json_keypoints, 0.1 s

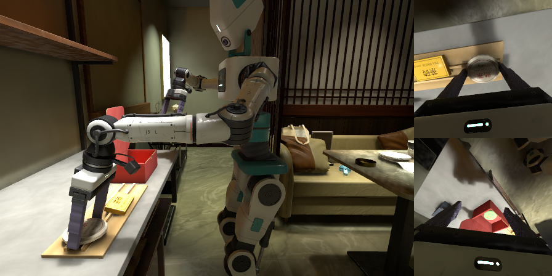R 393 -180 217, 28 20 -94, -59 81 0, 128. L 554 491 35, 26 -3 -97, 10 99 0, 99. Base. Camera 303 1023 373, -9 -97 -21, -100 9 1
{"right": {"points": [359.9, -204.0, 329.9, 436.8, -239.5, 217.2, 349.3, -120.0, 217.2]}, "left": {"points": [523.2, 494.2, 150.4, 560.3, 549.7, 34.3, 548.4, 431.6, 34.8]}, "base": [0.0, 0.0, 0.000]}

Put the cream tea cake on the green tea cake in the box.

{"right": {"points": [359.8, -203.9, 329.8, 436.7, -239.4, 217.1, 349.3, -120.0, 217.0]}, "left": {"points": [523.1, 494.1, 150.4, 559.6, 546.0, 34.4, 548.9, 435.3, 34.8]}}
